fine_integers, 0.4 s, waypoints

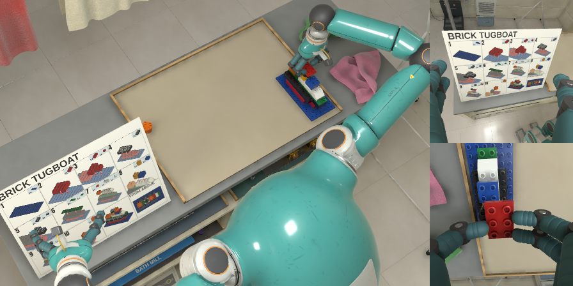R 363 -439 150, 1 0 -100, 16 99 1, 25, tips 0 -23 130, 12 19 131, -12 19 130. L 328 426 379, 72 -37 -58, -38 -92 11, 126, tips 0 75 145, 12 -74 147, -12 -74 147. Base. Camera -225 591 1720, 32 -36 -87, -68 -73 5
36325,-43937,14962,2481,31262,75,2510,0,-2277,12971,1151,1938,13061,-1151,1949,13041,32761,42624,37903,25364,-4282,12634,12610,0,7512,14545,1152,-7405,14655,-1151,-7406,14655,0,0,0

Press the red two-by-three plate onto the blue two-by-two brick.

32932,-45219,13600,2608,31318,137,1045,0,-1733,12717,1151,1500,12869,-1151,1519,12877,32755,42628,37936,25368,-4286,12636,12610,0,7514,14544,1151,-7409,14653,-1152,-7409,14653,6,-13,-1
